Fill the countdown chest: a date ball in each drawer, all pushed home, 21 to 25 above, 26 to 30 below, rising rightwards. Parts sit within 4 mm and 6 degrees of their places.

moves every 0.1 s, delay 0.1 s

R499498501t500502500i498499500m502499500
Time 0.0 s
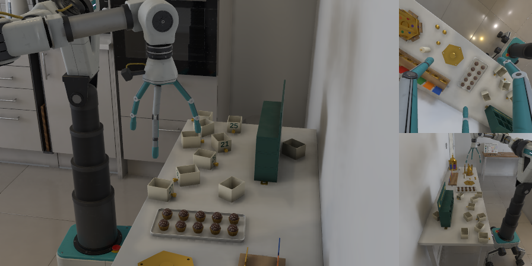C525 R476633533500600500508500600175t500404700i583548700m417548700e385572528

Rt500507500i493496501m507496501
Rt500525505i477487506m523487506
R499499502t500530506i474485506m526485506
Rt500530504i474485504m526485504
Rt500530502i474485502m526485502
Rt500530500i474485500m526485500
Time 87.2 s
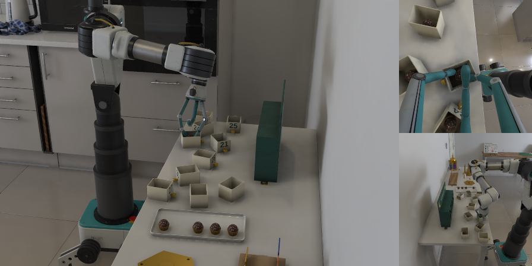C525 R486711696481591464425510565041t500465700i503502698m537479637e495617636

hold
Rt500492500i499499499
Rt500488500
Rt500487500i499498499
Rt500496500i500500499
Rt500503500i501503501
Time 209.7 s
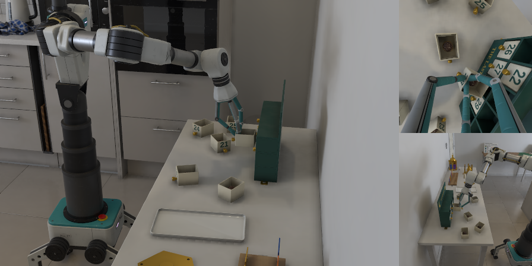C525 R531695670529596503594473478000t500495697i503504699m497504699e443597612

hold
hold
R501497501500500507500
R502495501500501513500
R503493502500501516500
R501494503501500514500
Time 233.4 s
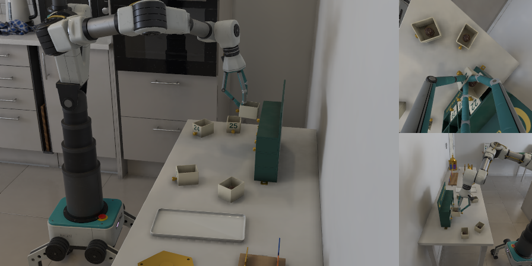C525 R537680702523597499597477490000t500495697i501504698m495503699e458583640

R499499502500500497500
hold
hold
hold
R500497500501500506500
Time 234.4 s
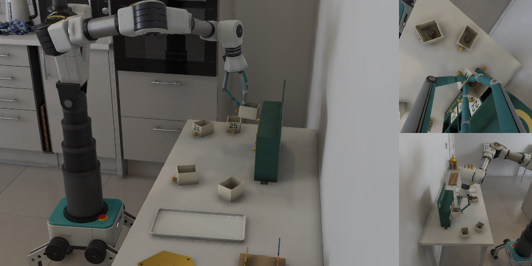C525 R536680702516599501598485490000t500495697i501504698m495503699e458584641

R499499501500500498500
R499501501498501494500
R501505502496503485500
R502508505494506478500
R502507506495506481500
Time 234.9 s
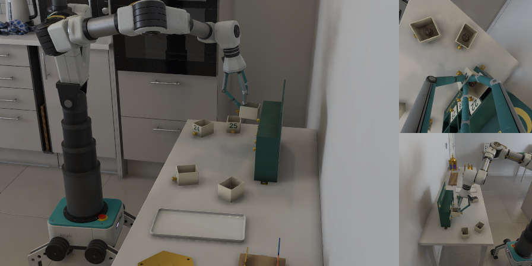C525 R538681702524597498596476488000t500495697i501504698m495503699e458583641

R502504506497504488500e500496503
R502504506
R502506507
R501505505
R502502503501500501500
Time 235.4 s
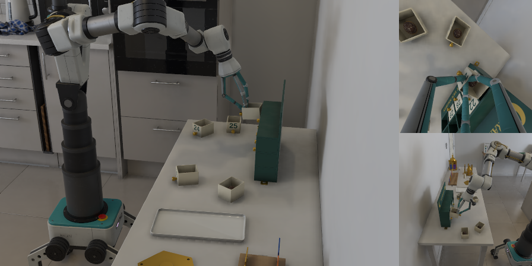C525 R540684704537593494591462485000t500495697i501504698m495503699e458581642

R506495498502498506500
R510491494503496511500
R514490490503492511500
R515492489502489508500
R512496490
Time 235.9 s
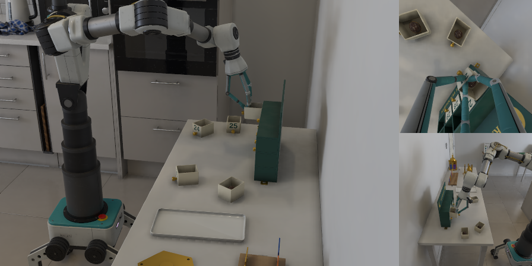C525 R542682703528596499596472489000t500494697i501504698m495502699e459583643

R509499490500495501500
hold
hold
R499498501
hold
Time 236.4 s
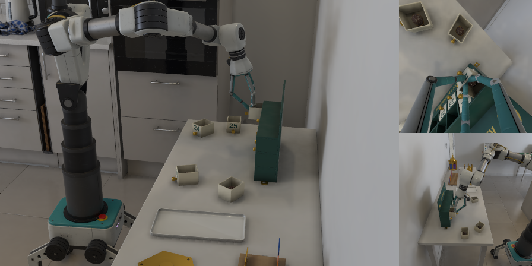C525 R545682700526597501597474495000t500495697i501504698m495503699e459585642

R496498502
R490498503
R484497504499501500500
R480497505e496492496
R480497505499503498500
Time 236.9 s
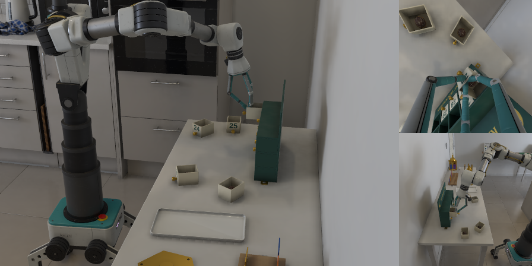C525 R542681701526597500597474495000t500495697i501504698m495503699e458584641

R482498506499505497500
R487498505499505497500
hold
hold
hold
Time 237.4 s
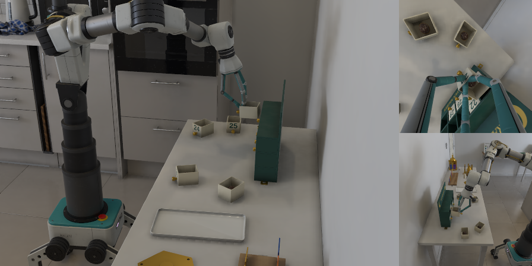C525 R537681702529596498595471490000t500495697i500504698m495503699e457580640

hold
R500496500503500507500
R501494500505499513500
R502493499506499516500
R501495501505498514500
R500495501503498509500
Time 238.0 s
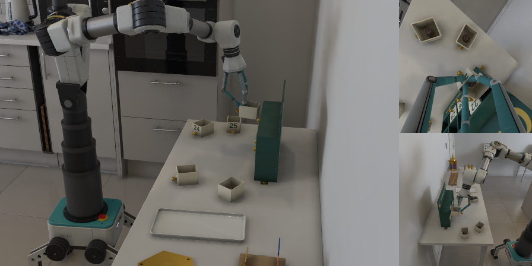C525 R537680702518598502598482490000t500495697i500504698m495503699e458582641

R499497502
R499498501500499502500
hold
hold
R499499502499499500500
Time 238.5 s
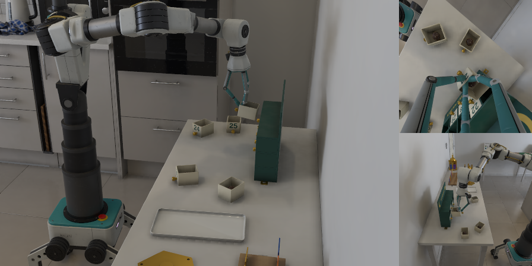C525 R536680702509599504599491491000t500495697i500504698m495503699e459584643

hold
R499499502499498500500
hold
hold
R498499502498499497500e500497501
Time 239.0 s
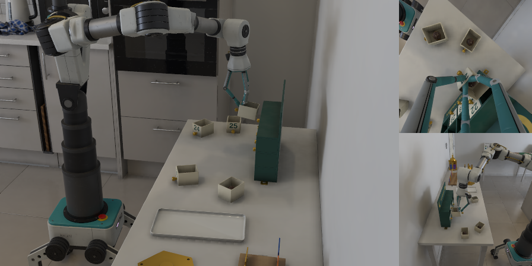C525 R536680702509600504599491493000t500495697i500504698m495503699e460585644

R497501502497499493500
R497503503495499488500
R496504502494499485500
R496503503495499487500e496490497
hold
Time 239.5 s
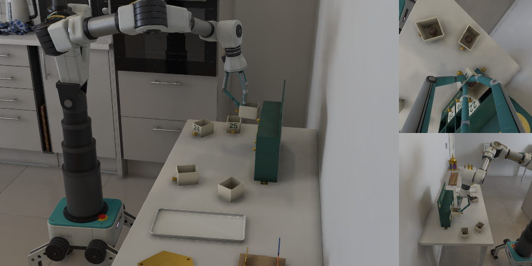C525 R537681702520598499598480495000t500495697i500504698m495503699e458582642

hold
hold
hold
hold
R500496500503500506500
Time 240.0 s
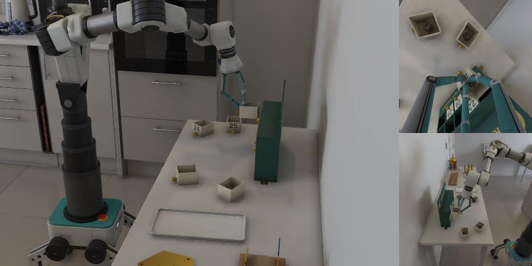C525 R537681702526596497596474496000t500495697i500504698m495503699e457579642

R501494499505500513500
R502494498506500515500
R501495500505500513500
R500496501503500508500
hold
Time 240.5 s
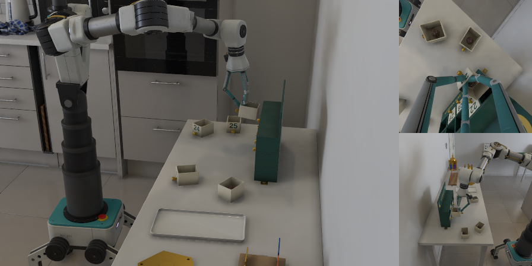C525 R537680702511599503599489495000t500495697i500504698m495503699e459583644

hold
hold
R499499501500500500500
hold
hold
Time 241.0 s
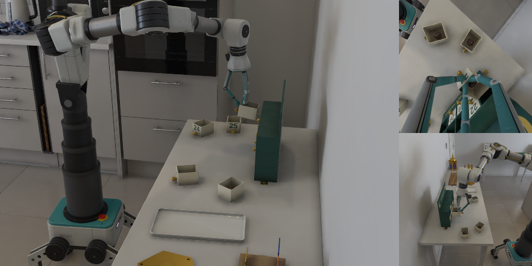C525 R536680702509600504600491495000t500495697i500504698m495503699e460584644

hold
R498500501499499497500
R497501501497499493500
R497502501495500488500e494487495
R496503503494500484500
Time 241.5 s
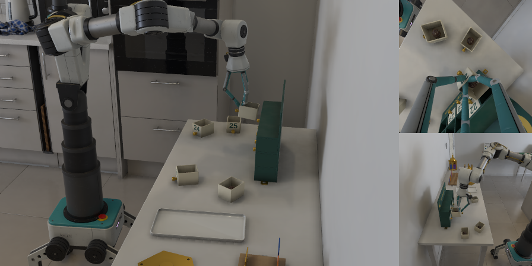C525 R537680702513599502599487496000t500495697i500504698m495503699e459583644

R496503503495500487500
hold
hold
hold
hold
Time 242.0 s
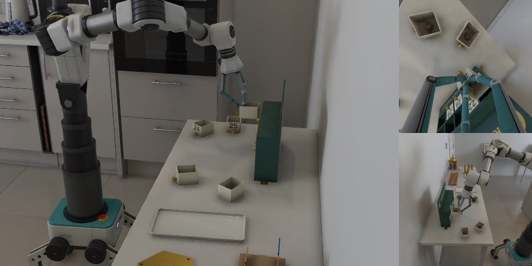C525 R537681702526596497596474497000t500495697i500504698m495503699e457579642

hold
R499497500504500504500
R500495499508500508500
hold
R501497500
R502502505496503493500
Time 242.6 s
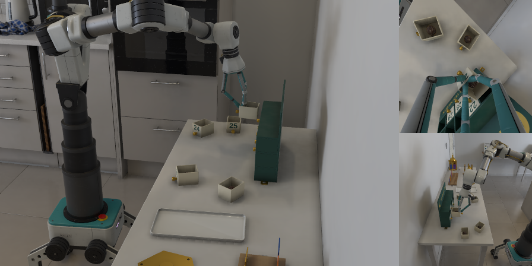C525 R537681702520598503598480495000t500495697i500504698m495503699e457580641

R504507508490506485500
R504507509490506485500
R503504507494504490500
R502504505498502495500
R501506505
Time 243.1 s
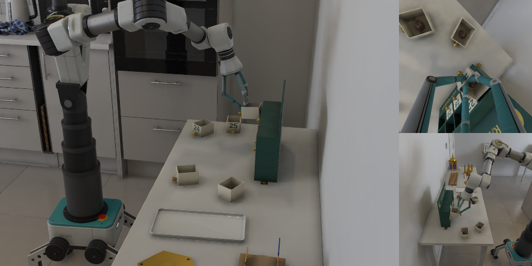C525 R539683703533594494594467492000t500495697i500504698m495503699e458579645

R501505505
R503501503500500501500
R507495498502498506500i455470465
R510490494503496511500
R514490490503492511500e503508502
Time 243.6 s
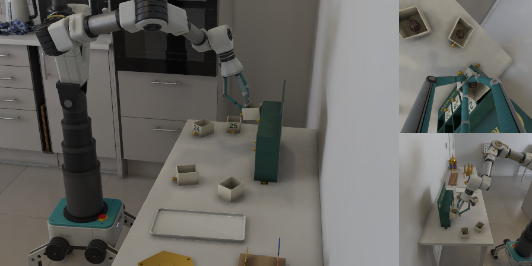C525 R541684704532594494594467491000t500495697i500504698m495502699e459580646

R515492489502490508500
R511495492501491504500
hold
hold
hold
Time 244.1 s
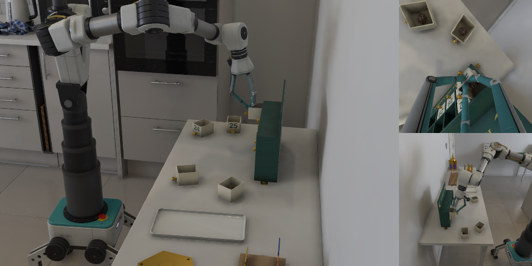C525 R545682701522597499597478501000t500495697i500504698m495502699e460583646

R499499501
hold
R505499500
R515498497
R519498496499500499500
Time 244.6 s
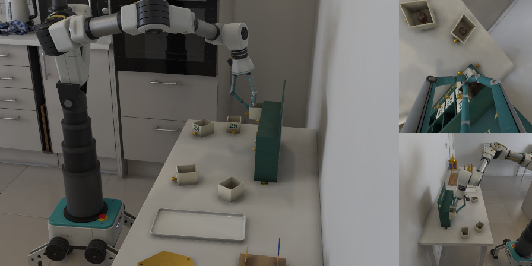C525 R546682700522597499597478502000t500495697i500504698m495502699e460583646

R514498497
hold
hold
hold
hold
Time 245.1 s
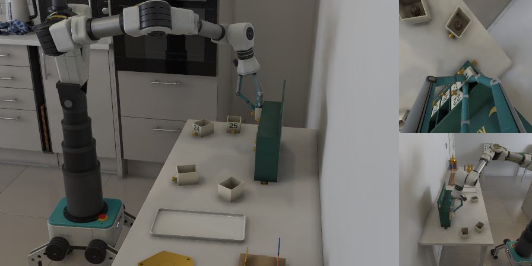C525 R551682699523597499597477502000t500495697i500504698m495502699e461585649

Rt500486500i507500502m498502500
Rt500489499
Rt500490498
Rt500490500
Rt500497501i505502501
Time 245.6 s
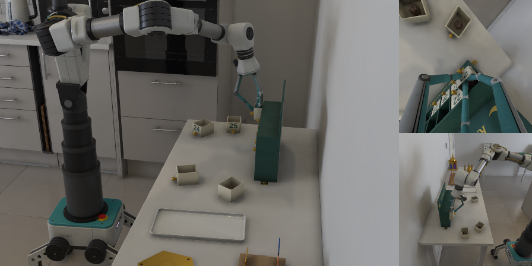C525 R551681699523597499597477502008t500483695i505504699m493504699e461585649

Rt500501502i507502502
Rt500504501i509503502
Rt500503501i511503503
Ri511503503
Ri511504503
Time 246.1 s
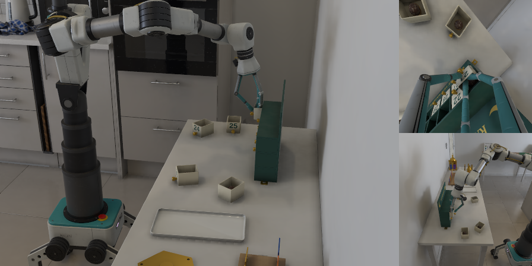C525 R551681699523597499597477502010t500483697i507504699m493504699e461585649

hold
Ri510504503
hold
R499499504500500500500i509504503
R500496504i508503503
R500490504i507503503
R500485503500501500500i506503502
R499483502500504499500i504501501e498490502
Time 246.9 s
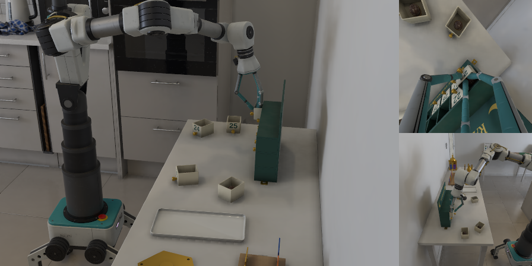C525 R551680699523597499597477501012t500484697i510506701m493504699e461585649

R497484501500507498500i499499498e497489500
R493488501500509496500i495497497
R489493501500510493500t500497501i495498498
R485497502499510490500t500496501
R483502502499508488500t500496501
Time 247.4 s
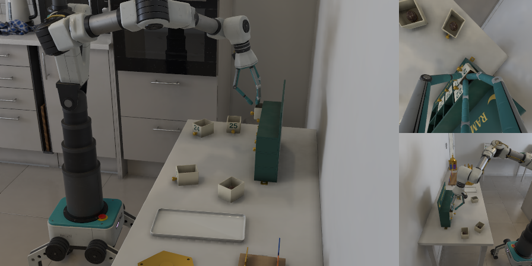C525 R550675699528596496595471491011t500482698i508504699m493504699e459579648

R483505503498506486500t500497501e492499481
R485511503498504484500e495512478
R489515502497502482500e498524477
R495516502497501482500e500529480
R501515502497500483500
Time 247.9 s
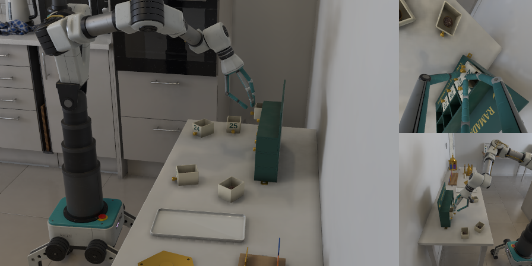C525 R545679699548587490586451485013t500478699i507504699m493504699e457580640

R508511501498500486500
R515506500
R519502498
R521500497
R516500498
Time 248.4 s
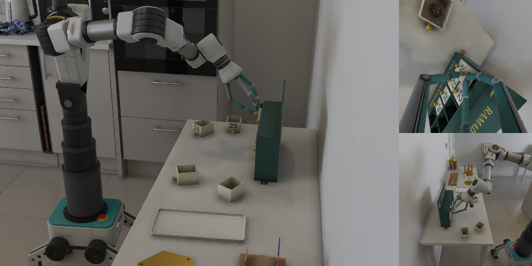C525 R551682698560579489578439486013t500478699i507504699m493504699e458588638

R510499499500500499500
R501498500
R494498502i501502501m499501501
R492498502i501503501m499503501
R493499502m499501501
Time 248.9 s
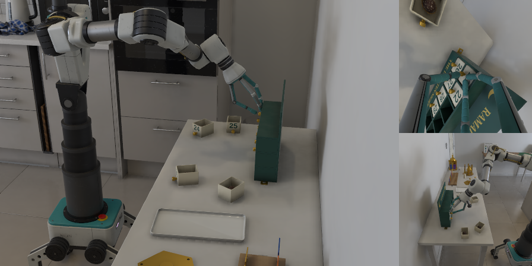C525 R554682698561579489578438486013t500478699i507504700m492504699e459589638

Ri500499500
Ri500499500m500499500
hold
hold
R488498503500498501500t500502501i504503500m496502500e497495496
R477499505501495502500t500504501e493496488
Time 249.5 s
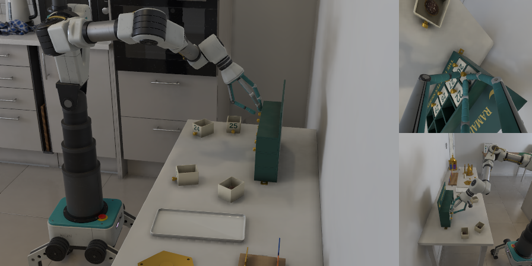C525 R552682698561579489578438486014t500478699i508505700m492505700e458589638

R460500507502488505500t500505500i504502500e485504470
R448502508503481509500t500502499i501500499m499501499e479505461
R441503509503473513500t500504500i501500500e475499460
R438505511503468516500t500503500e474490465
R437506512502465518500e477485474
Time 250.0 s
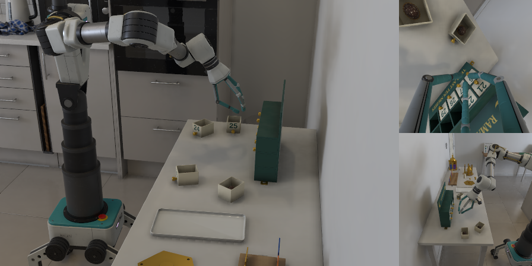C525 R534683701552585505585447504016t500484700i512507699m488507699e452589627

R438507513500464518500e482483483
R438508514498464518500
R439510515497465517500
R446517514496469515500
R456523511496475512500
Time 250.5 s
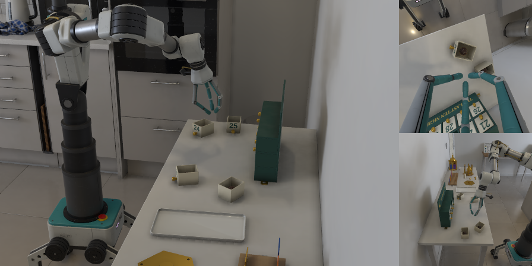C525 R506688707522595522582469548015t500486700i512507700m488507699e445583620

R471528508497483508500e509508508
R484527505498490505500
R493519503
hold
hold
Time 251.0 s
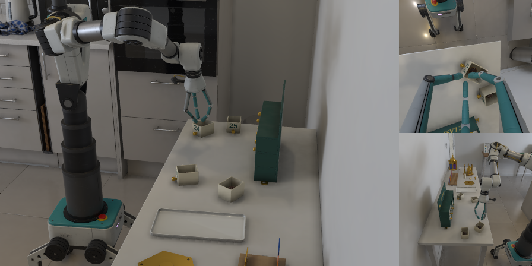C525 R496698709509597522573479565015t500486700i512507700m488507699e449585623

hold
hold
R498503506
R496507511
R494512514
R494514515
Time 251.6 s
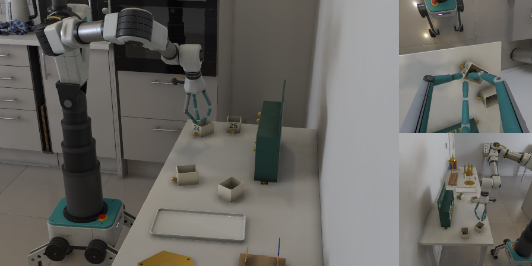C525 R495700710509597522573479565015t500486700i512507700m488507699e450586624

R495515512
R497514508
R498514504500500499500
R498513502
R499509501
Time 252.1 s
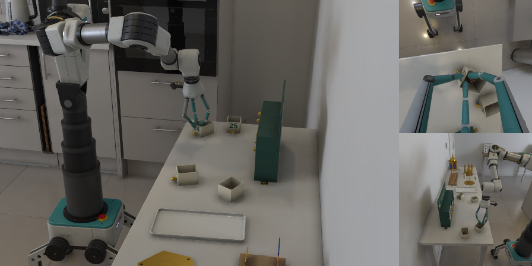C525 R494706715509597522573479565015t500486700i512507700m488507699e453590627

hold
Rm499500501
Rm498500501
Ri501500500
Rm497500501
Rm496500501
Rt500505500i497497500m502498501
hold
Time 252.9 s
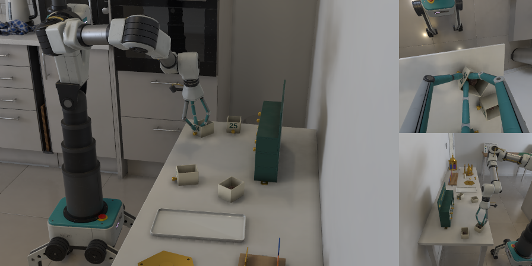C525 R494708715510597522573478565014t500486700i511507699m490507699e453592627

Rt500505500i496498500m503497500
Rt500505500i496498500m504497500
Rt500501500i496498500m504497500
Ri496497500m504497500
Rt500499499i495496499m504497499
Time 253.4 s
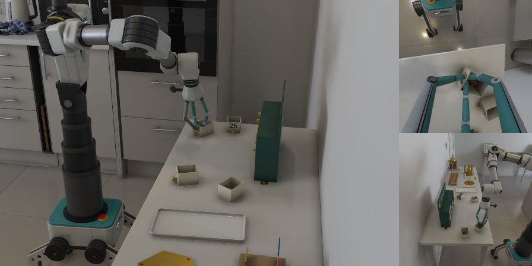C525 R494709715509597522573478565004t500491700i507505700m494505700e453592627

Rt500518493i481488490m520488490
Rt500534484i463478476m538477476
Rt500545475i450471462m550471461
R499495501499500499500
R498489502498501498500t500541477m549470462
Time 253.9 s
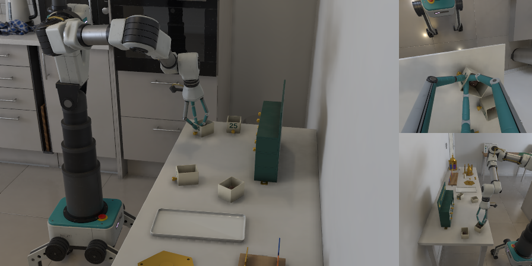C525 R494709715509597522573478565000t500495697i503504699m497504699e453592627

R499479499497503496500t500540478i452470463e496483500
R501469492496506496500e491479494
R507464478496512496500e484477485
R514464460498519497500e475492469
R520468445499525497500e469501460
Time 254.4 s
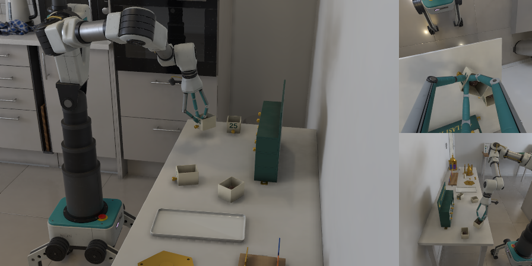C525 R496699710516597517577477559000t500495697i503504699m497504699e451586625

R524473436500529498500e467502460
R526477433500532498500
R526478432499533498500
R526479432499534498500
R528478432499533498500e477498480
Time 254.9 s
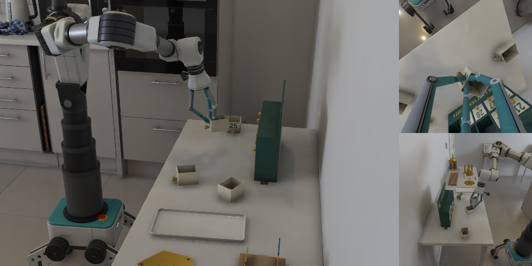C525 R507688683524597508594475521000t500495697i503504699m497504699e438585610

R532480435501530498500e481496485
R538482440503526498500
R540486452504520498500
R537491467504512499500
R528495482
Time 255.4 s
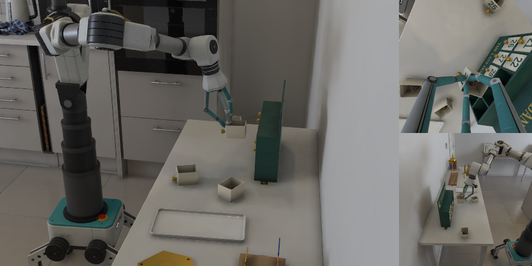C525 R523681657527596502595473483000t500495697i503504699m497504699e432585604

R516497494501502499500
hold
R501498501
R499498501500500499500
hold
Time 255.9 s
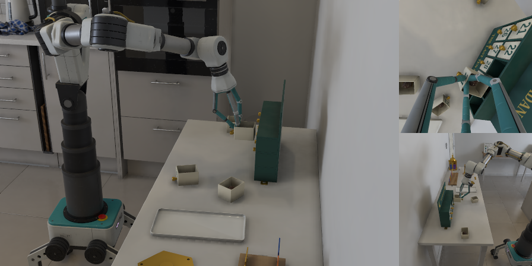C525 R529681654528596502594473480000t500495697i503504699m497504699e433586605

R499498501500500501500
R501496501500500507500
R502495501500501513500
R503494502500501515500e523495523
R501494503500501513500e521497521
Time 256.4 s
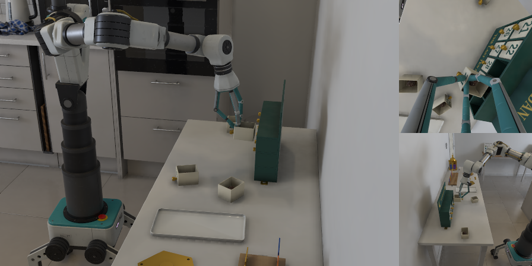C525 R529680654520598502596481479000t500495697i503504699m497504699e436585608

Re513498514
R498497502500501504500
hold
hold
hold
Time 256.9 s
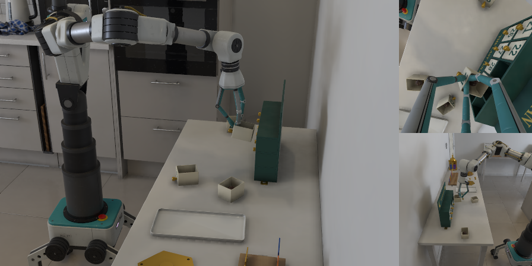C525 R528680655510599502597491478000t500495697i503504699m497504699e441584613

R499499501500501499500
R498500501500501495500
R497501500500501491500
R495503500500500486500
R494504501499500483500
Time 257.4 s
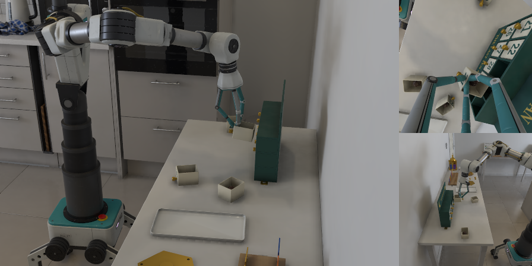C525 R529680654516599502596485477000t500495697i503504699m497504699e439584611

R495503502500500486500
hold
hold
hold
hold
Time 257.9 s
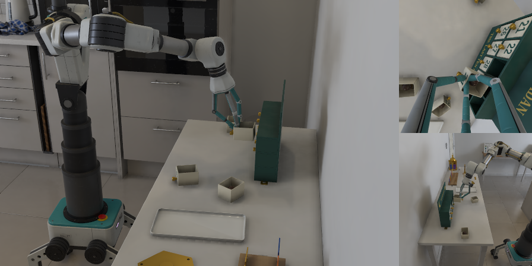C525 R528681654530595502593471477000t500495697i503504699m497504699e432586605

hold
R501496501501500507500
R502494500502500514500
R503493501502500516500
R501494503502500514500
R500495503
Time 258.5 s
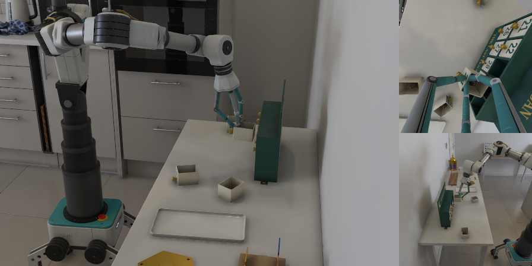C525 R529680654519598504596482477000t500495697i503504699m497504699e436585609

hold
R499497501500500502500
hold
hold
hold
